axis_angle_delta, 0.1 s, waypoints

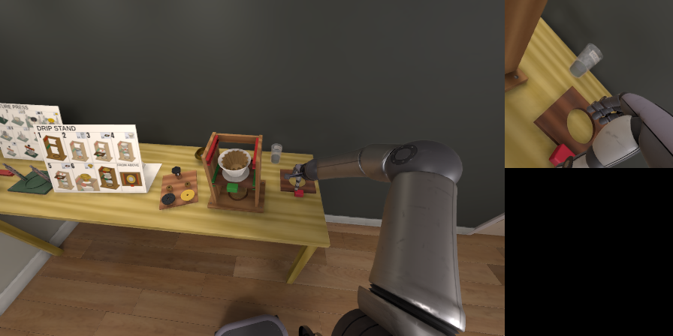R 585 -300 106, 4 9 -100, 96 -28 1, 76, tips 13 -5 104, 18 84 105, 3 83 106, -10 84 102. Base. Head -11 46. Camera 130 -18 699, 68 -14 -72, -20 -98 0

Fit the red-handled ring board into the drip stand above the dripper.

position: 0.6 -3.0 -4.7; rotation: 0.49 0.84 -0.23 2.8; gripper: 7.6; thumb: 0.0 0.0 0.0; index: 0.0 0.0 0.0; middle: 0.0 -0.1 0.0; ring: 0.0 0.0 0.0
base: 0.0 0.0 0.0
head: 1.0 -0.4
